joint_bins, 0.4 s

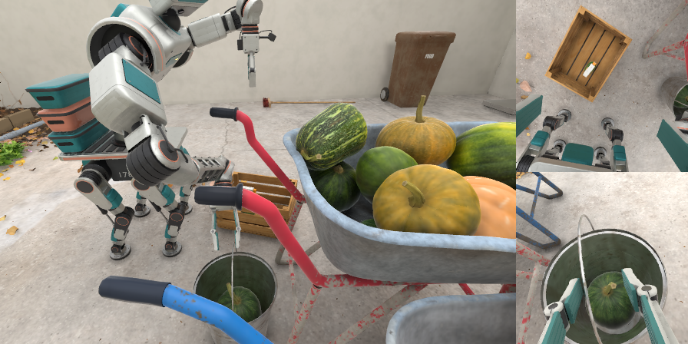R joints 78 55 -87 111 69 -135 31, 458 -500 373, 5 -73 -68, -100 -2 -6, 56. L joints 153 9 -87 99 144 -113 128, 571 -24 792, 0 0 -100, 0 -100 0, 144. Torso joints 24. Camera 540 -1114 1001, 4 86 -50, 100 -6 -2

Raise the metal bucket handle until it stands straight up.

153 114 116 151 215 48 207 99 126 128 128 128 127 128 127 255 129
